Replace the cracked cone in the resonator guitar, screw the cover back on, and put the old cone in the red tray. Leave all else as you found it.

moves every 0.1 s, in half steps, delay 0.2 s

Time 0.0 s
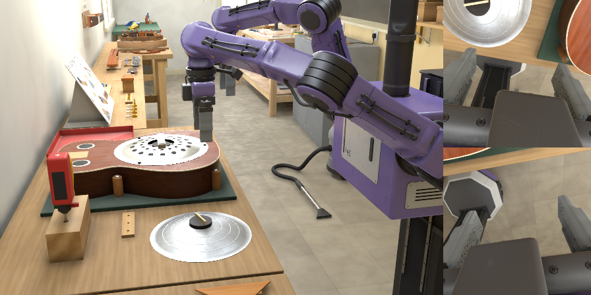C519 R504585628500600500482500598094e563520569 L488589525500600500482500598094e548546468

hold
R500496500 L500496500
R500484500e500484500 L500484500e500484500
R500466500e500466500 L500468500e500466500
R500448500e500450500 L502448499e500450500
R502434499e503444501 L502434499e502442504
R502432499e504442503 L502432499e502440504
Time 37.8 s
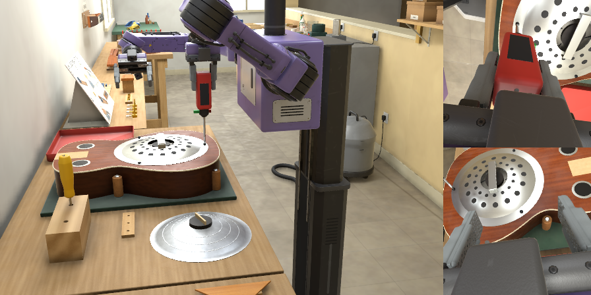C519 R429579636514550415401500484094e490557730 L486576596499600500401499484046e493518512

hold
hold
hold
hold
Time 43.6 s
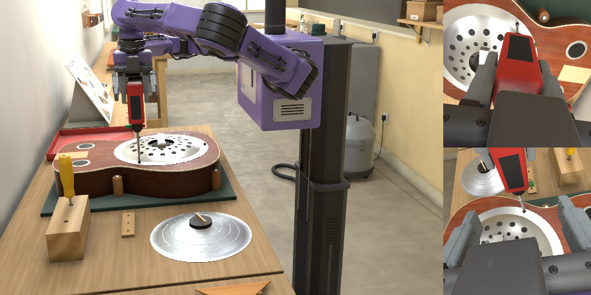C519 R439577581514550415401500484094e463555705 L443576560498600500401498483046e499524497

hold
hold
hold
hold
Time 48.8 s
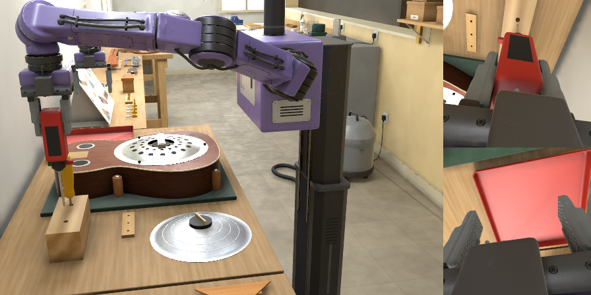C519 R393587643501600498401500483094e460537694 L412576488500600500401500483046e496530497

R479584609e513548545
R484578594
R490560571
R492542549
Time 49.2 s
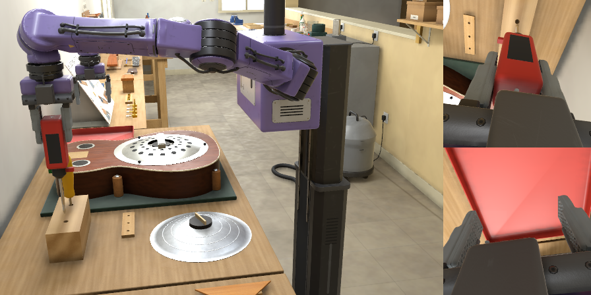C519 R388601661500600500401500483094e461543701 L412579488499600500401499483046e496532496

R497522529
hold
hold
R501500502
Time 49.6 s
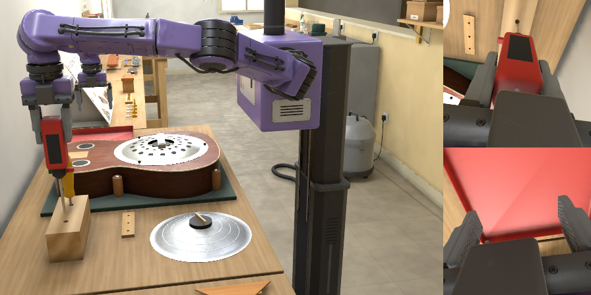C519 R387608669500600500401500483094e463548705 L412579488499600500401499483046e496532496

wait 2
L500500500
L502504499
L502508499
L502510499
L502512499
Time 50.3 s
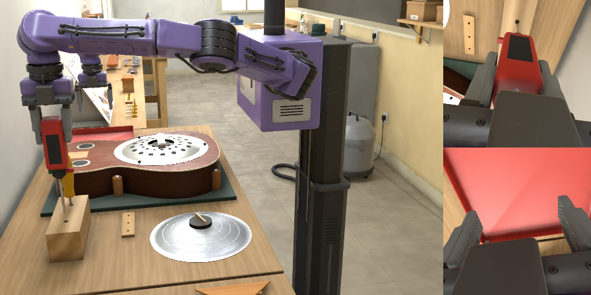C519 R387608669500600500401500484094e463548705 L412579488499600500401499484046e496532496

L502512499
L503512501
L501510502
L501510502
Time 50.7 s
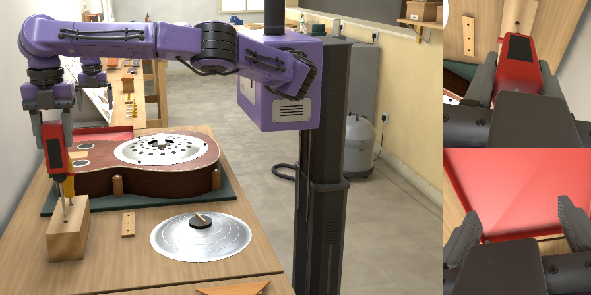C519 R387608669500600500401500484094e463548705 L412582488499600500401499484046e496533495

L501512502
L501512502
L502512499
L502508499
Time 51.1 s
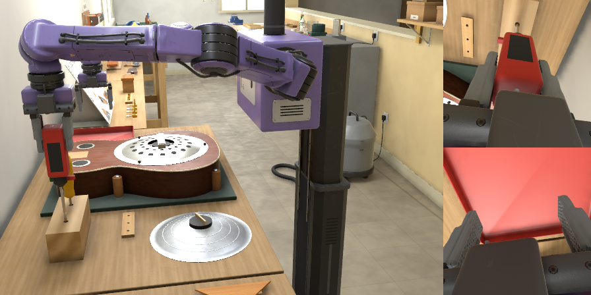C519 R387608669500600500401500484094e463548705 L412584488499600500401499483046e496534494

hold
L501500502
hold
hold
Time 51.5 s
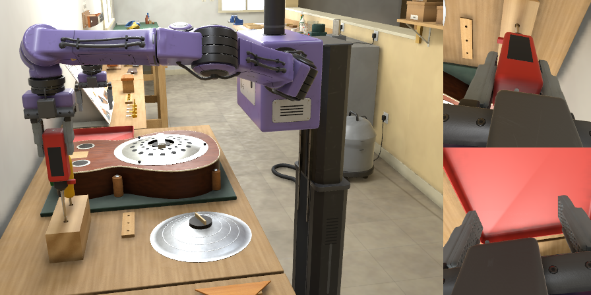C519 R387608669500600500401500484094e463548705 L412586488499600500401499484046e497534494

hold
hold
L503496501
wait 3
L501506502
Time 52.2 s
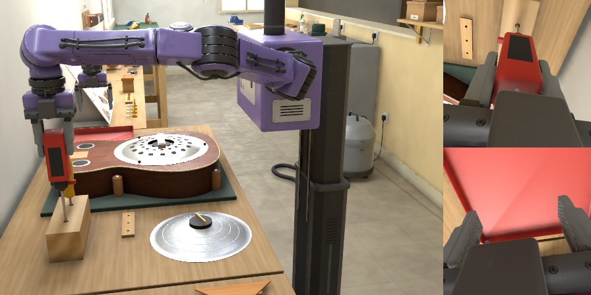C519 R387608669500600500401500484094e463548705 L413586488499600500401499483046e497534494

L501516502
L501536502
L500550500
L502554499
L502550499
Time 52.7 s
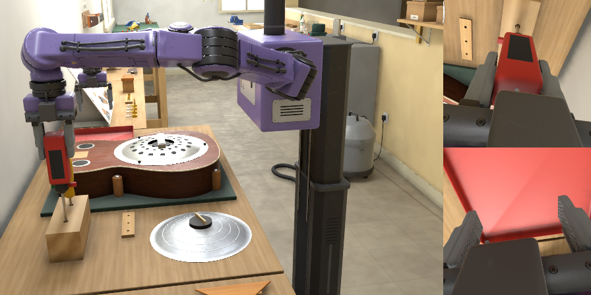C519 R387608669500600500401500484094e463548705 L413589488499600500401499484046e497536493

L503538501
L501528502
L501516502
hold
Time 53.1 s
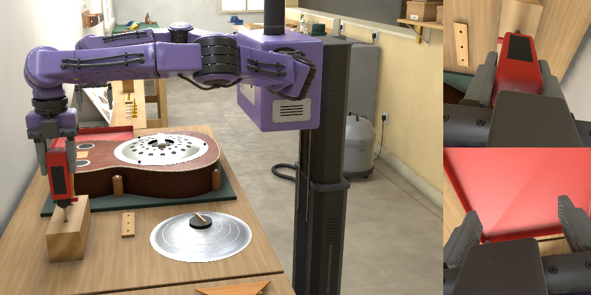C519 R387608669500600500401500484094e463548705 L413597488499600500401499483046e497539492

hold
hold
hold
L502498499500500500529
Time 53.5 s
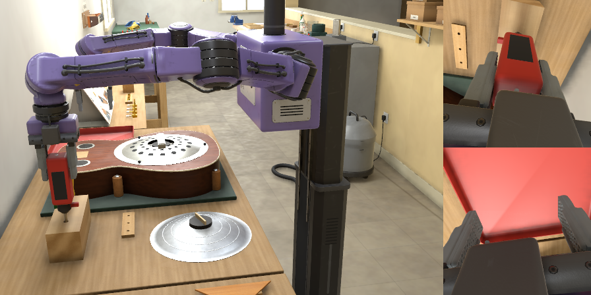C519 R387608669500600500401500484094e463548705 L412599488499600500401499484046e497540492

hold
hold
hold
L500494500
L500484500
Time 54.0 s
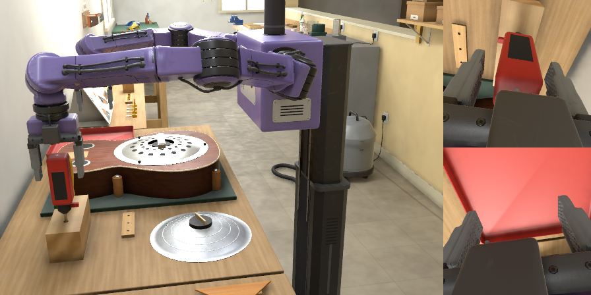C519 R387608670500600500401500484094e463548705 L413599488499600500401499484075e497540491

L501460502
L501434502
L501418502
L501416502
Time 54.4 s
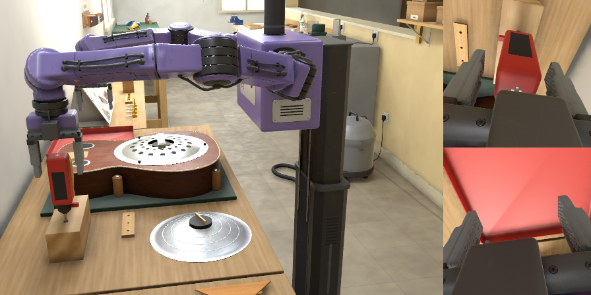C519 R387608669500600500401500484094e463548705 L413596488499600500401499483075e497539492

R500500500 L507434512
L514458531
L526482557
L536502585
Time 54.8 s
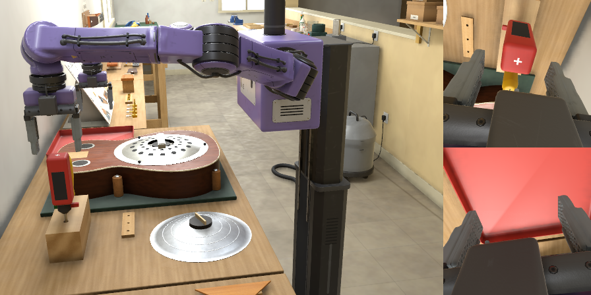C519 R387608670500600500401500484094e463548705 L413583489499600500401499483075e497534494

L545518605500500500460
L549530619500500500460
L553542621501500497460
L553550621502500499482
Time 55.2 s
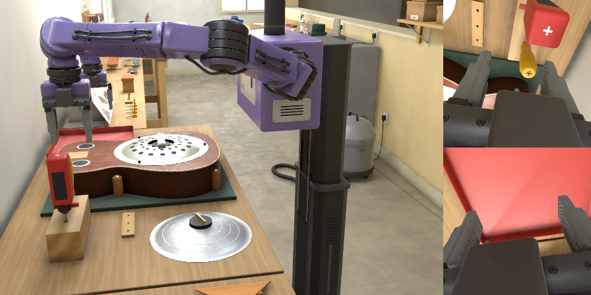C519 R387608669500600500401500484094e463548705 L419584502499600500401499483046e501531491

L553556621e503522489
L553560621502500499500
L553560621
L552560619
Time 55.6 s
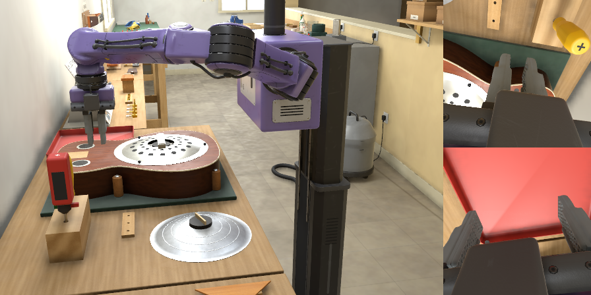C519 R387608670500600500401500484094e463548705 L427592522499600500401499484018e504533488

L552560619
L552560619
L548556612
L544554599
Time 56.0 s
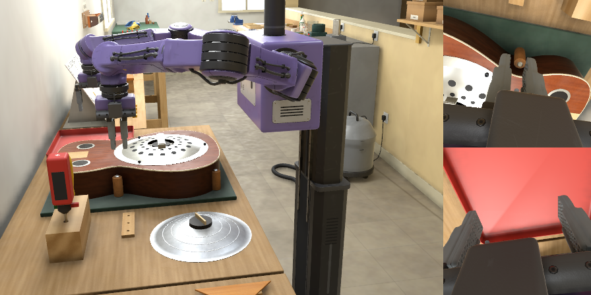C519 R387608670500600500401500484094e463548705 L435601541500600500401500484018e501536489

L531546576
L521542548
L510532524
hold
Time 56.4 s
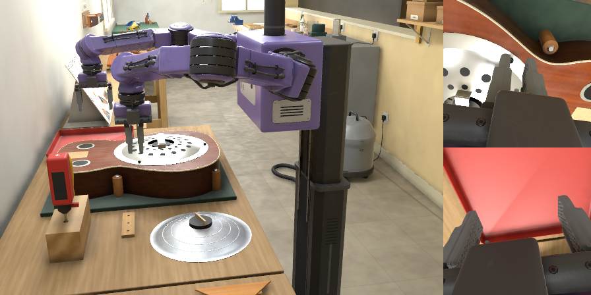C519 R387608670500600500401500484094e463548705 L442610557500600500401500484018e496538493

hold
hold
hold
hold
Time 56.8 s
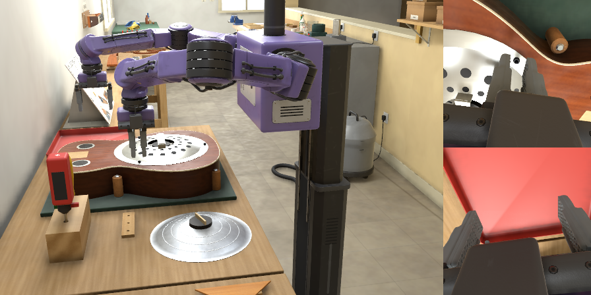C519 R387608669500600500401500484094e463548705 L442613558500600500401500484018e494540494

hold
hold
L499500498
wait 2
L500506500
L500514500
L500520500
L500524500
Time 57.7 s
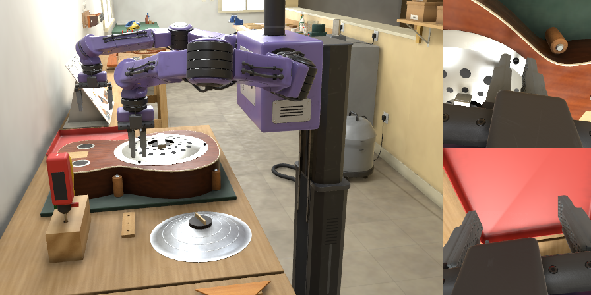C519 R387608670500600500401500484094e463548705 L442613558500600500401500484018e494540494

L500522500
L500520500
hold
hold
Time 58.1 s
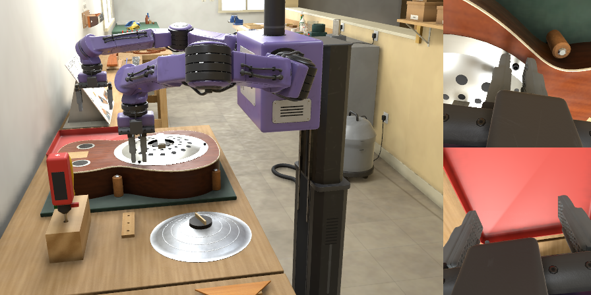C519 R387608669500600500401500484094e463548705 L442617558500600500401500484018e493542494

hold
L500500500500500500482
hold
L500500500
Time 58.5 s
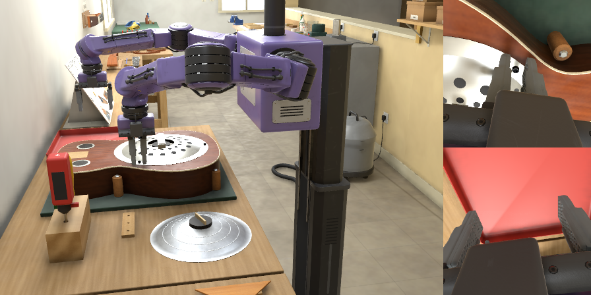C519 R387608669500600500401500484094e463548705 L442618558500600500401500484017e493542495

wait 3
L500488500
L501474497
L502452495
L503442485
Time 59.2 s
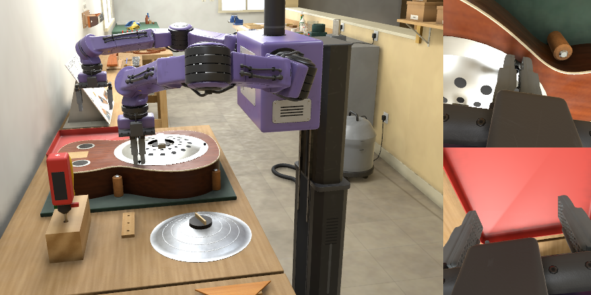C519 R387608669500600500401500484094e463548705 L442618558500600500401500484008e493542495

L503450460
L505468429
L507486394
L508498371
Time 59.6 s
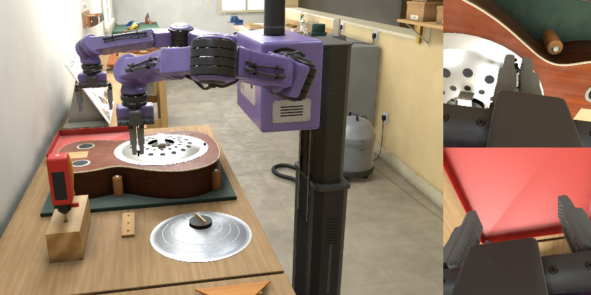C519 R387608670500600500401500484094e463548705 L443609555500600500401500484008e496539493

L507514360e577524441
L504532367
L496566391
L489594420
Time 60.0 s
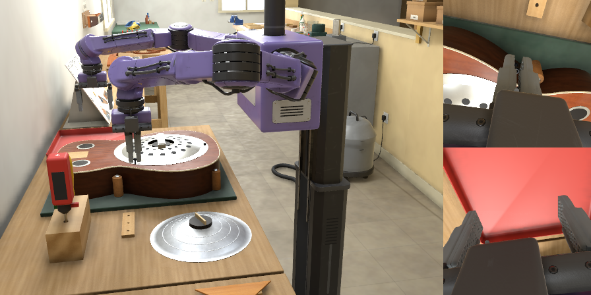C519 R387608669500600500401500484094e463548705 L444610532500600501401500484008e510541482

L484614452
L480614475
L482594492
L486566499
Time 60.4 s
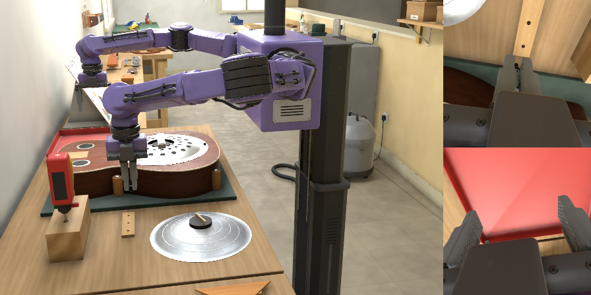C519 R387608669500600500401500484094e463548705 L442624522501600500401501484008e512546480

L491536500
hold
hold
hold
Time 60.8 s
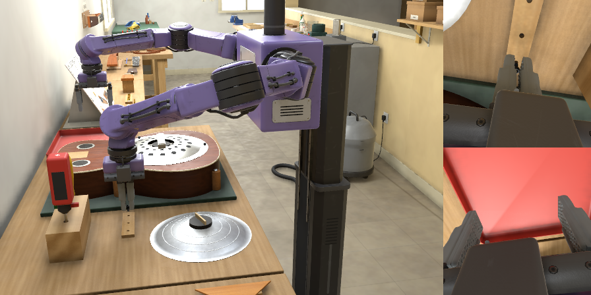C519 R387608669500600500401500484094e463548705 L440635521500600500401500484008e508550481

hold
L499502503
L499504507
L498506510
L499508512
L498510510
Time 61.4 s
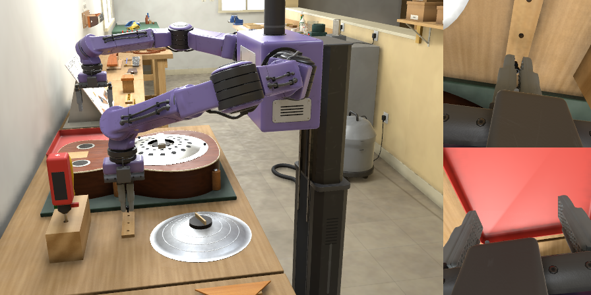C519 R387608669500600500401500484094e463548705 L440635522500600500401500483008e507550482

L501512506
L501512502
L500512500
L500510500
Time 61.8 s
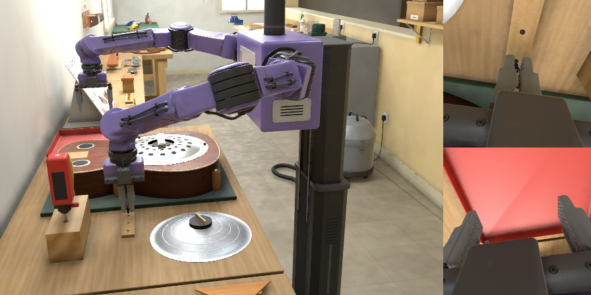C519 R387608669500600500401500484094e463548705 L439637523500600500401500484008e506551482

L500508500
L500508500
L500508500
L500508500
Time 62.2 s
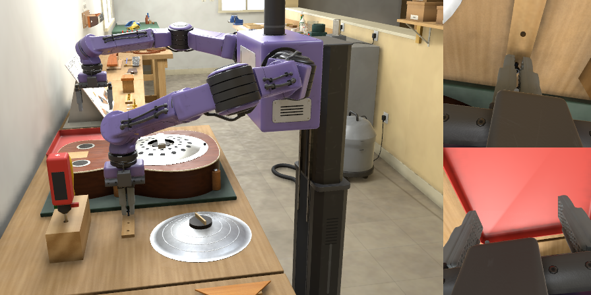C519 R387608669500600500401500484094e463548705 L439639523500600500401500484008e506552482

L500508500
hold
hold
hold
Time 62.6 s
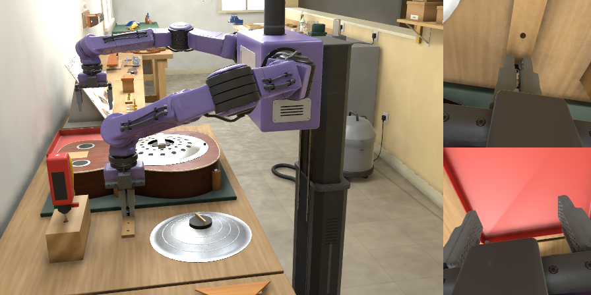C519 R387608669500600500401500484094e463548705 L439640523500600500401500484008e505552483

L500500500500500500510
hold
hold
hold
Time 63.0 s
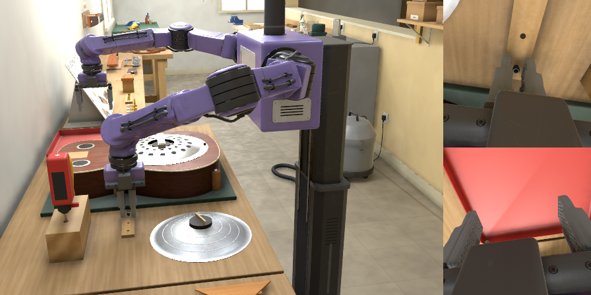C519 R387608669500600500401500484094e463548705 L439640523500600500401500484018e505552483

hold
L502492499
L502480499
L504456500
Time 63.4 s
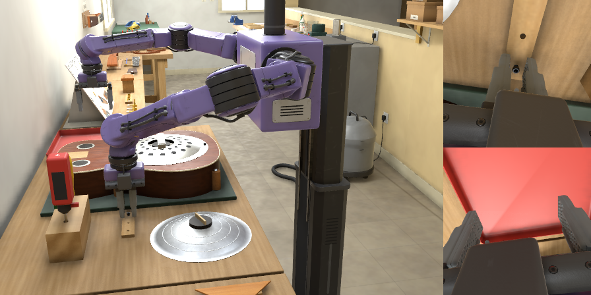C519 R387608669500600500401500484094e463548705 L439640523500600500401500484018e505552483

L510432502
L517404507
L524384512
L536382526
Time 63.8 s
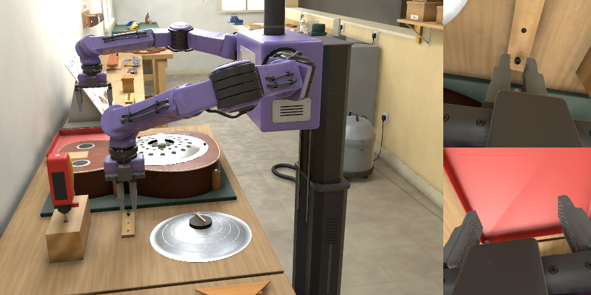C519 R387608669500600500401500484094e463548705 L440633523500600500401500484018e507550482

L548394547
L559422573e513476500
L567450596e497484506
L570474610
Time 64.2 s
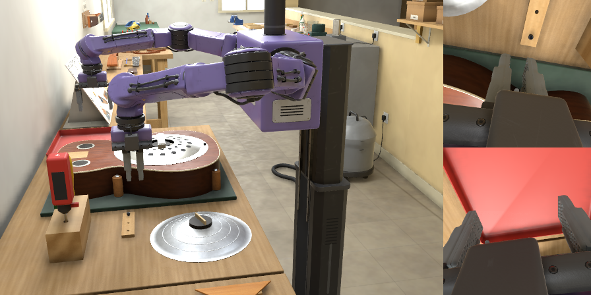C519 R387608669500600500401500484094e463548705 L446615528499600500401499484018e513543480

L572490618
L573498620
L574500622
L574500622
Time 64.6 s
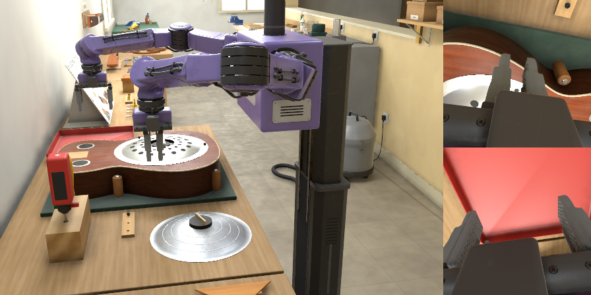C519 R387608669500600500401500484094e463548705 L457610545500600500401500484018e511541481

L574500622
L574502622
L574502622
L573502620
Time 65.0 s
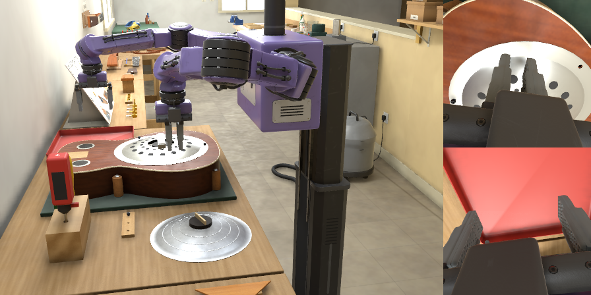C519 R387608669500600500401500484094e463548705 L468610565500600499401500484018e502538488

L572500618e423504589
L566502608
L555504591
L539512565
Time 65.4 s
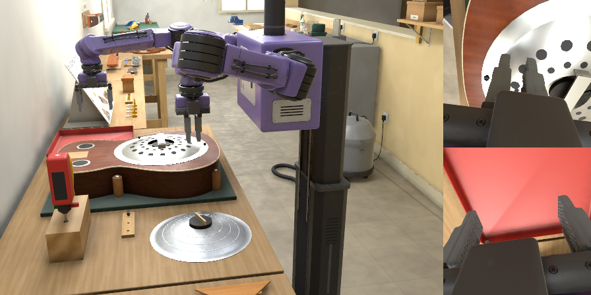C519 R387608670500600500401500484094e463548705 L481610586500600499401500484018e487537504

L523518540
L512518518
L504512507
L501506502
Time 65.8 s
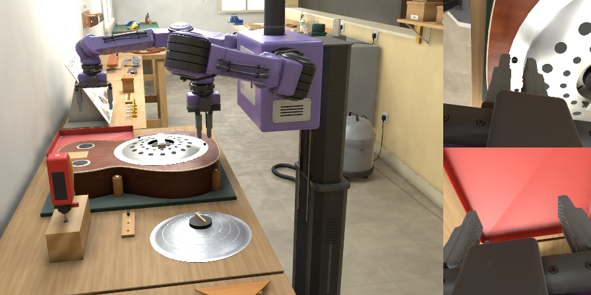C519 R387608670500600500401500484094e463548705 L486612594500600500401500484018e482538512

hold
hold
hold
L500506500
L500512500
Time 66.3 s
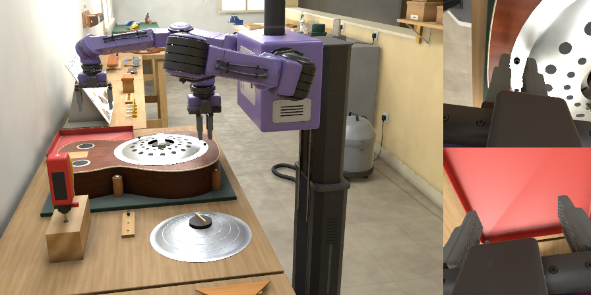C519 R387608670500600500401500484094e463548705 L486613594500600500401500484018e481539513

L500520500
L500522500
L500522500
L500518500
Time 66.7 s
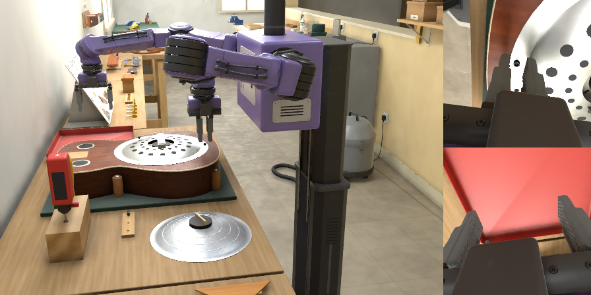C519 R387608669500600500401500484094e463548705 L486615594500600500401500484018e481540513

L500512500
L500506500
hold
hold
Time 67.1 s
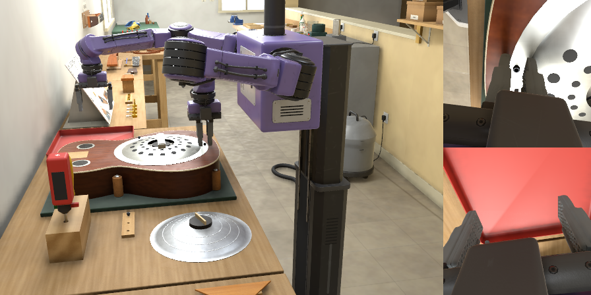C519 R387608670500600500401500484094e463548705 L486618594500600500401500484018e480542513

L500500500500500500482
hold
hold
hold
hold
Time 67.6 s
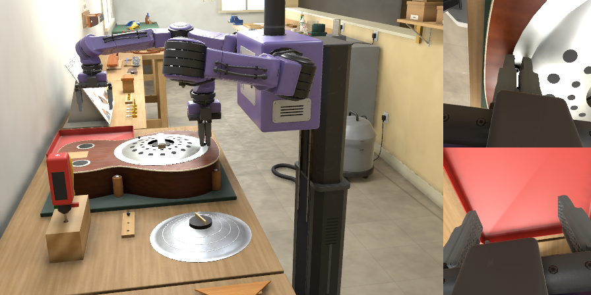C519 R387608670500600500401500484094e463548705 L486618594500600500401500484008e480542513

hold
L500490500
L499476498
L498456496
L494444489
L486450469
L473466444
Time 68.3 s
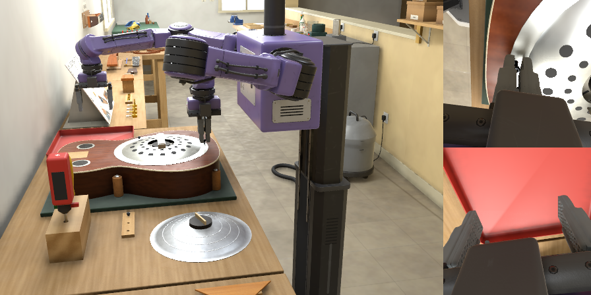C519 R387608670500600500401500484094e463548705 L486614594500600500401500484008e481540513

L457484414
L447494392
L440498378
L438500374
